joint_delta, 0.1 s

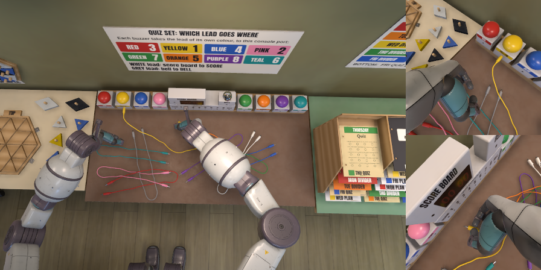R joints 100 41 -97 84 75 -57 129, 849 -145 82, 15 71 -69, 31 -70 -65, 0, tips 25 43 133, 27 69 136, 9 55 79. L joints 62 31 -38 95 43 -96 108, 770 140 83, 0 -63 -78, -39 -72 58, 9, tips 24 -37 133, 26 -79 136, 8 -54 93. Torso joints 493. Base. Camera 550 -254 1236, 22 0 -98, 2 -100 1

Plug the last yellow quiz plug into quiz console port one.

R489503508503500508590501t501504498i501496498m500500500 L501500500501500499500500t500499500i500500500m500500500 T499
